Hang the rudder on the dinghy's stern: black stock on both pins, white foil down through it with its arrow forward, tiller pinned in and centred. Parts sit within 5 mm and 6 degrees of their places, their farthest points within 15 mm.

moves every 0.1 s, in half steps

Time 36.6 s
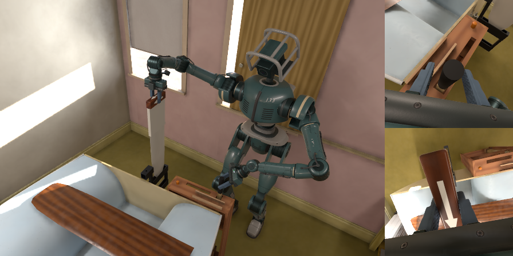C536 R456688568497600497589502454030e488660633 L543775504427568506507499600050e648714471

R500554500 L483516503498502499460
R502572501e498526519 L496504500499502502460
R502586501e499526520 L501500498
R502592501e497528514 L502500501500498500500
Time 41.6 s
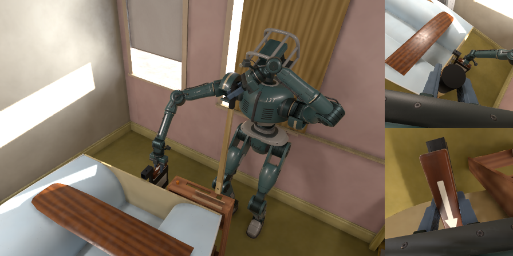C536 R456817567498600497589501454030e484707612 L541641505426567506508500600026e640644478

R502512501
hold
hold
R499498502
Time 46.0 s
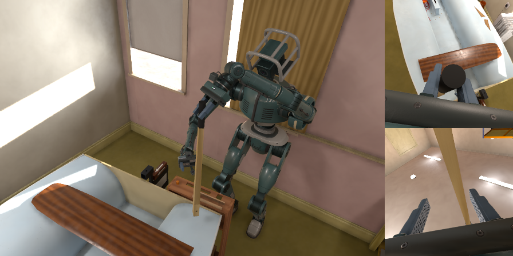C536 R506731486510459409599495513070e514748609 L506641465439569461446499584026e605640497

R526464466471494504500
R518474476479496503500
R511486487
R504496495497500501500
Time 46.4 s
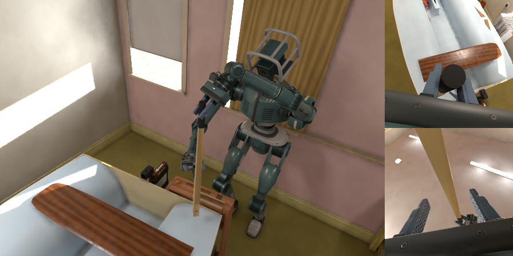C536 R511725480514445417599500517070e518749599 L506641465439569461446499584026e605640497

hold
hold
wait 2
R497500501
hold
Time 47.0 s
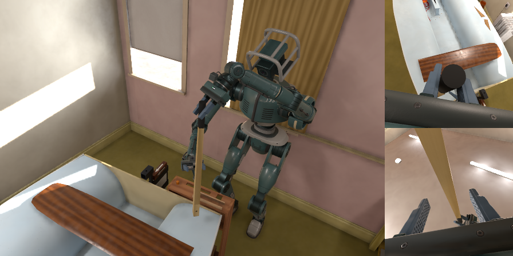C536 R511725480514445418599500517070e518749599 L506641465439569461446499584026e605640497

hold
R500500500
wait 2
B500499501
B501496506
B502491512
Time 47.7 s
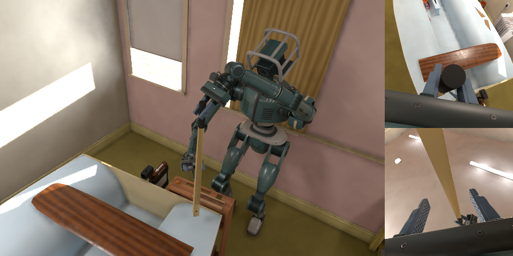C536 R510725479514445418599500517070e518749598 L507641464439569461445499584026e605640497

L500498500500498500500 B503486518
B504482524
L499498502 B504478529
B505475534
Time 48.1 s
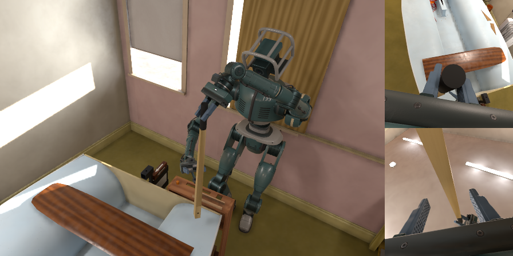C536 R511725476519445419597500523070e510749595 L508641461442569457440499580026e604640501

B506472539
B508469543
B508466545
B508464547
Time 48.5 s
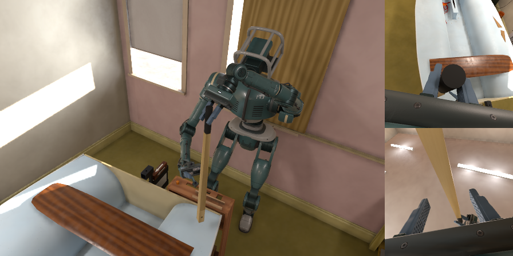C536 R514725469530445422593500536070e497749588 L513641454448569449429499571026e602640506

B508464549
B509463550
B509464550
B509464549
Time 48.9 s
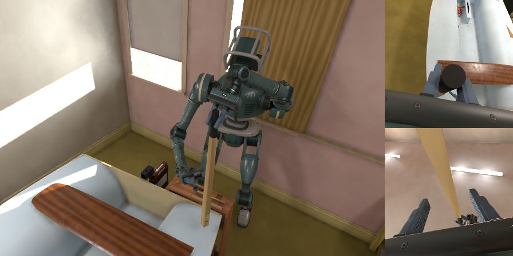C536 R518725463542445428587500550070e484749577 L519641447457569442419499559026e600640512

B508466547
B507467544
B507469542
B506472538
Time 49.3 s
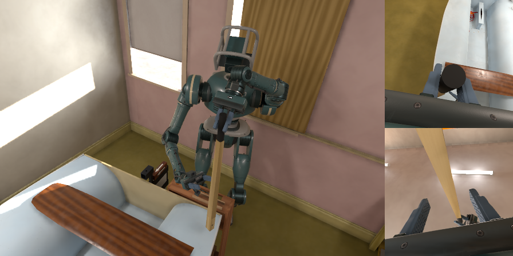C536 R522725457551445434579500561070e473749565 L526641442465569436412499548026e596640517

B506476533
B505480528
B503483523
B502487517
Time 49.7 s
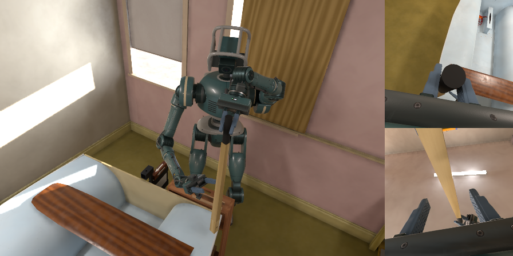C536 R525725453556445438574500568070e467749557 L530641439470569434408499540026e594640520

B502492510
R500500500 B501497504
hold
hold
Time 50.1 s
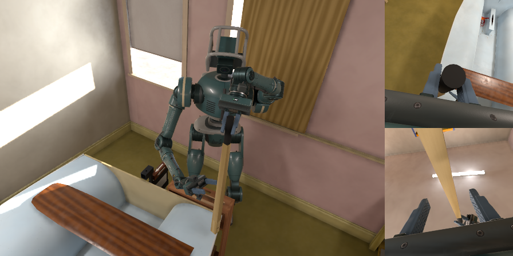C536 R526725453558445440572500570070e465749555 L532641438472569433407499538026e593640521

hold
hold
R510490489
R521478479
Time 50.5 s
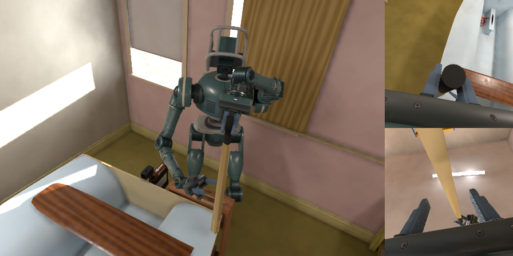C536 R527724452558445440572500570070e466749554 L531641438472569433407499538026e593640521

R529472472500498500500
R531472468
R531472468
R530474470502500501460
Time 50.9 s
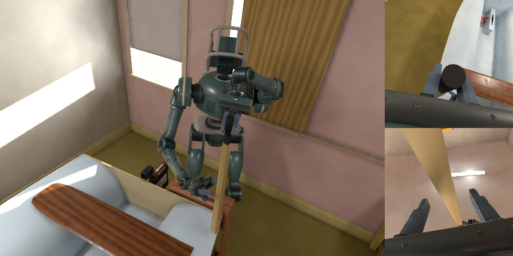C536 R533718445559445441571500570070e471746547 L531641438472569433407499538026e593640521

R526476475502500501460
R521480479501500498460
R511490487500500500460
R504496495500500500460
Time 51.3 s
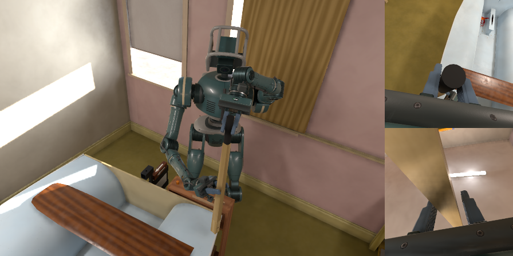C536 R538714441559445440571499570038e474744542 L532641438472569433407499538026e593640521

R498500499500500500462
hold
hold
hold
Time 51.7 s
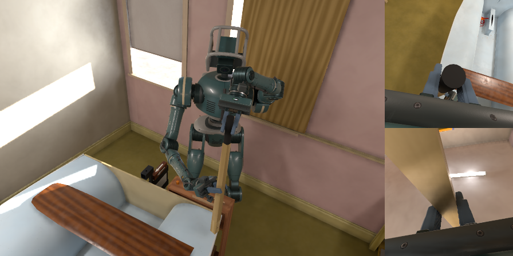C536 R538714440559445440571500570025e474743542 L531641438472569433407499538026e594640521

L500500500500500500514
hold
hold
hold
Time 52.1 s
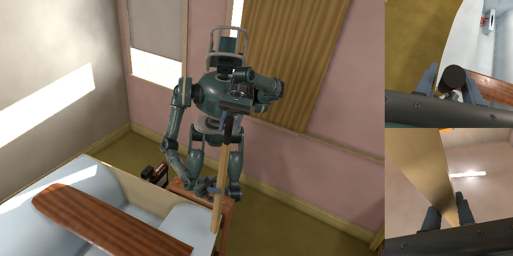C536 R538714441559445440571499570025e474743542 L531641438472569433407499538040e594640521

L504492511500500500530
L510474525
R489498499504502500500 L518454544
R468502498513508502500 L525438563
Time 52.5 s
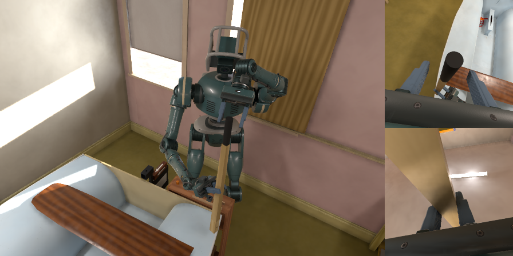C536 R536715440558447438572497569025e474744542 L534634445472569433407499538070e597637522

R442506496519512502500 L522456575501506498500
R420510495525516503500 L508500580501514498500
R409512491529518505500 L497546570501518498500
R409514491529518505500 L486578557502520501500
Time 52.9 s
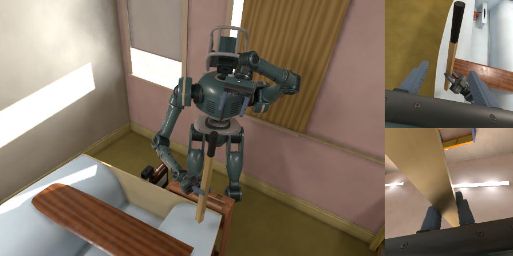C536 R521717439552462424579488560025e462744549 L536634460467569435411500545070e612635525

R406518492530518503500 L478596549503522499500
R407524495530518503500 L477600547503524499500
R408528498529520505500 L478598545503524499500
R407532499529520505500 L480598546501524498500
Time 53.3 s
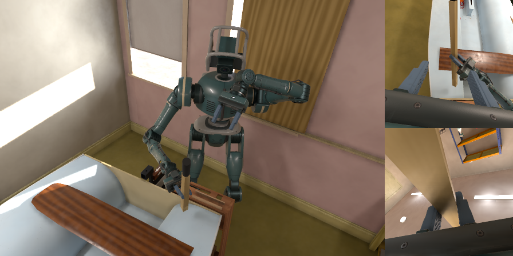C536 R498723438539486409588478542025e449741556 L531658471456569443421500562070e623643520

R407538499530518506500 L477598547501524498500
R406546501531518504500 L477596547503522499500e524536487
R407548504529518505500 L479596548503522499500e519534489
R406554506530520506500 L479596548500524500500
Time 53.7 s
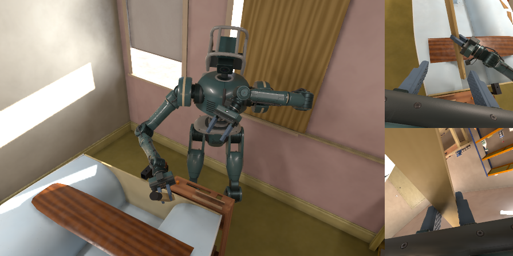C536 R477734438526510404594474523025e438734561 L526680482447570452433500574070e628652517

R405556507530520506500 L479596548500524500500
R406558510529518505500 L479596548501522498500
R407562513529518505500 L479596548501522498500
R411566515531518504500 L479596548503522499500
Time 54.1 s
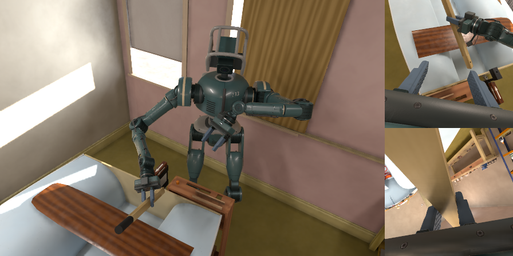C536 R457748440512533407597474503025e430727564 L521701492440571462447501585070e629662514

R412570517531518504500 L481596549503522499500
R411570519529518505500 L481596549500522500500e489546486
R412572522529518505500 L480596550500522500500
R415572523529518505500 L481596549501522498500
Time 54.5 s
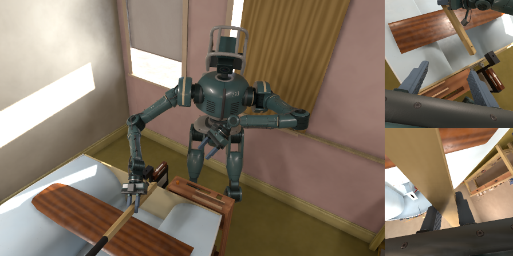C536 R440762444500552414597478487025e427721564 L517719501436571471459500591070e627673510

R417572524529516505500e496486489 L482596547501522498500
R416572526527516504500e500490487 L481596549501524498500
R417572529527518504500e506498483 L481596549500524500500
R422574529527518504500 L481594549500522500500
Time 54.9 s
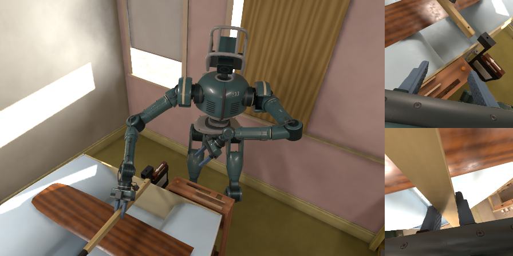C536 R419781450486571431594487468025e427720561 L513743513432572484478500598070e623686508

R422572529527516504500 L483596549503522499500
R421572531529516505500 L483596549503522499500
R428562530524516505500 L480596546501520498500
R447548523518512504500 L474596541500518500500
